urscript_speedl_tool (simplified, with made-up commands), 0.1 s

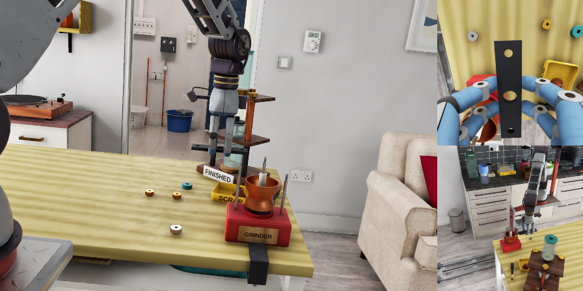R 29 263 942, 1 100 1, 3 -1 100, 24, tips 19 -20 146, 18 20 146, -18 20 146, -18 -20 146. Base. Camera 454, 3 26 96, 100 -10 0

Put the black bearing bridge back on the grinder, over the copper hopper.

speedl(in_tool([-0.136, -0.090, -0.070, 0.00, 0.00, 0.00]), a=5)
rq_move(236)
set_thumb([0.000, 0.000, 0.000])
set_index([0.000, 0.000, 0.000])
set_middle([0.000, 0.000, 0.000])
set_ring([0.000, 0.000, 0.000])
set_base([0.000, 0.000, 0.00])
